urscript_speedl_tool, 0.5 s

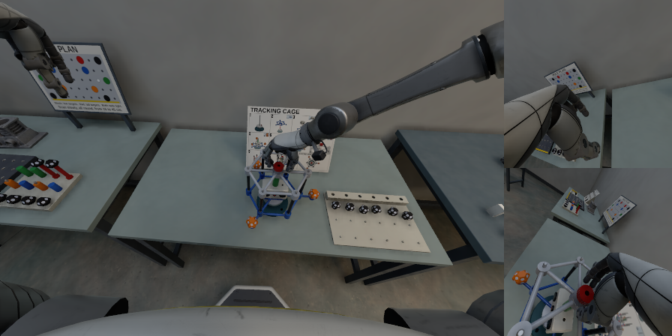R 93 453 388, 0 100 0, -89 0 46, 47, tips 14 20 134, 26 83 136, 7 83 136, -11 44 66. L -403 174 383, 0 100 0, 47 0 -89, 35, tips 13 -16 134, 16 -87 136, 7 -47 80, -11 -43 71. Base. Camera 1486, 0 77 64, 100 0 0

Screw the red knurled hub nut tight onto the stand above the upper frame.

speedl(in_tool([0.001, 0.002, 0.001, 0.00, 0.00, -0.50]), a=5) # right
rq_move(139) # right
set_thumb([0.000, 0.000, 0.000]) # right
set_index([0.000, 0.000, 0.000]) # right
set_middle([0.000, -0.003, 0.000]) # right
set_ring([0.000, -0.001, 0.005]) # right
speedl(in_tool([-0.001, 0.000, 0.000, 0.00, 0.00, 0.00]), a=5) # left
rq_move(169) # left
set_thumb([0.000, 0.000, 0.000]) # left
set_index([0.000, 0.000, 0.000]) # left
set_middle([0.000, 0.000, 0.000]) # left
set_ring([0.000, 0.000, 0.000]) # left
set_base([0.000, 0.000, 0.000])
